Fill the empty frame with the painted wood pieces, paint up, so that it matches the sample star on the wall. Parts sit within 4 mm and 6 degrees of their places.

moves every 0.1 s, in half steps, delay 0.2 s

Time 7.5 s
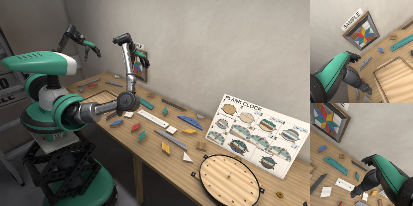C535 R473602496500600500565500576096t515488623i521606624m504606625r487607622l472604602e469613417 L386605549500600500435500424096t515512623i521394624m504394625r487393622l472396602e312609559

hold
hold
hold
hold
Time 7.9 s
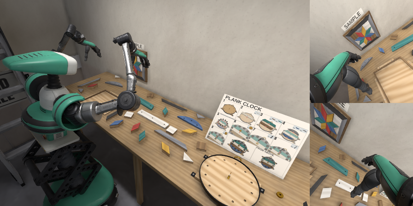C535 R474602497500600500565500576096t515488623i521606624m504606625r487607622l472604602e470613419 L387605549500600500436500424096t515512623i521394624m504394625r487393622l472396602e312609561

hold
hold
hold
hold
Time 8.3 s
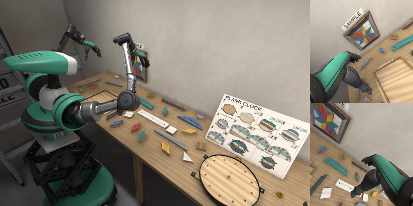C535 R473602497500600500565500576096t515488623i521606624m504606625r487607622l472604602e470613418 L386605550500600500436500424096t515512623i521394624m504394625r487393622l472396602e312609561

Ri501500500r500492501l500499501
Ri502500500m501500500r500462496l502480507
Rm502500500r502438471l505448498
Ri502500500m502500500r503449450l507439471
Rr503477453l505462452
